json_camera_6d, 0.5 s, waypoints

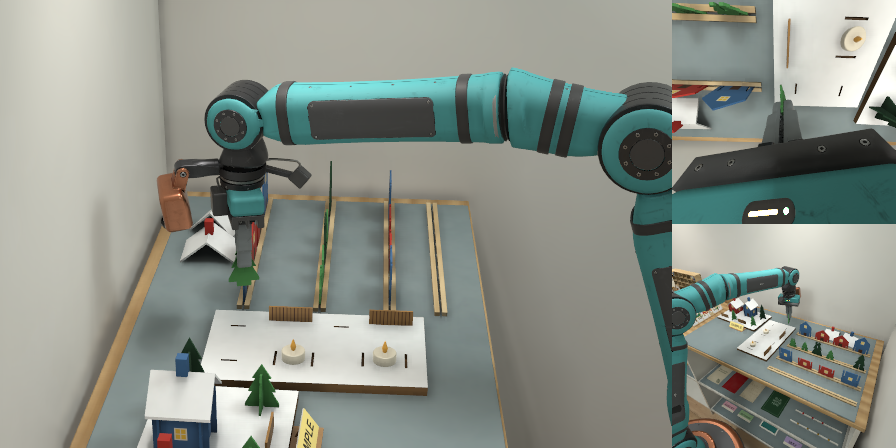R -137 49 1653, -2 90 44, 22 43 -88, 2. Base. Camera 893, 2 -90 -44
{"arm": {"position": [-0.137, 0.049, 1.653], "rotation": [0.976, -0.077, 0.202, 0.215, 0.433, -0.875], "gripper": 0.002}, "base": [0.000, 0.000, 0.000]}

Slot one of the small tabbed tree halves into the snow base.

{"arm": {"position": [-0.147, 0.104, 1.654], "rotation": [0.999, 0.033, -0.026, -0.037, 0.431, -0.901], "gripper": 0.000}, "base": [0.000, 0.000, 0.000]}
